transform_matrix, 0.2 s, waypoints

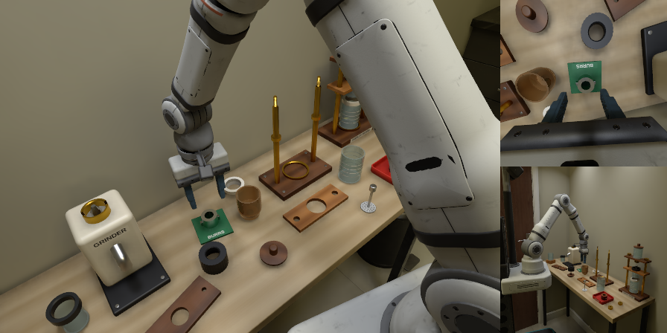R 502 209 92, 0 0 -100, -5 100 0, 56. Camera -11 274 608, 72 -24 -65, -37 -92 -7
matrix: -0.999 -0.047 0.001 0.502 -0.047 0.999 -0.001 0.209 -0.001 -0.001 -1.000 0.092; gripper: 0.056

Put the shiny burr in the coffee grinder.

matrix: -0.999 -0.047 0.006 0.506 -0.047 0.999 0.004 0.212 -0.006 0.004 -1.000 0.069
